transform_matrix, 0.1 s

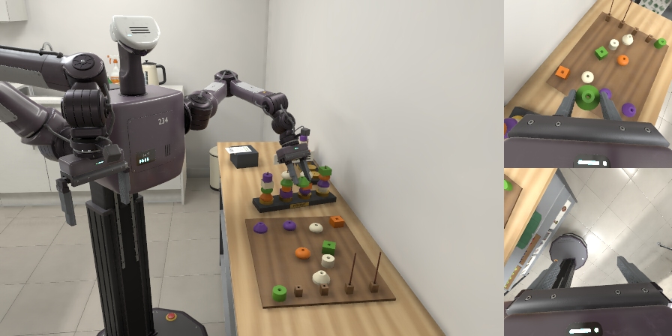R 331 -293 318, 0 0 -100, 0 -100 0, 110. L 400 410 169, 55 -17 -82, -29 -96 0, 46. Base. Camera 994 -640 702, -57 73 -38, 78 62 3
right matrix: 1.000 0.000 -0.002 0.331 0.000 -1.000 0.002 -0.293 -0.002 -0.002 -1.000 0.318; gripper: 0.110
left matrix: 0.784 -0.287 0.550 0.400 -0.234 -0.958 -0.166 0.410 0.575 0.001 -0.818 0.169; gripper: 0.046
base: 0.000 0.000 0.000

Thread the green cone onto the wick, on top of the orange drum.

right matrix: 1.000 0.000 -0.001 0.331 0.000 -1.000 0.001 -0.294 -0.001 -0.001 -1.000 0.318
left matrix: 0.801 -0.211 0.561 0.385 -0.172 -0.978 -0.123 0.457 0.574 0.002 -0.819 0.190; gripper: 0.036
